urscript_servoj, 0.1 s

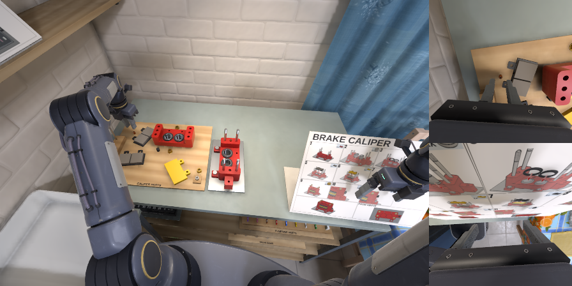R joints -23 20 -62 102 1 56 -42, 383 -418 962, 0 0 -100, 12 -99 0, 100. L joints 23 50 -13 50 -7 69 -35, 569 513 888, 4 1 -100, -11 -99 -1, 24. Torso joints 492. Base. Head 12 50. Camera 48 16 1501, 62 13 -77, 20 -98 0
servoj([-0.4098, 0.3510, -1.0735, 1.7725, 0.0247, 0.9845, -0.7367]) # right
rq_move(23) # right
servoj([0.3952, 0.8697, -0.2314, 0.8664, -0.1170, 1.1976, -0.6111]) # left
rq_move(198) # left
set_torso([0.492])
set_base([0.000, 0.000, 0.0000])
set_head([0.2032, 0.8781])

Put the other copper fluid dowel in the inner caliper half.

servoj([0.4086, 0.9200, -0.2160, 0.7876, -0.1333, 1.2691, -0.7006]) # left
set_base([0.000, 0.000, 0.0001])
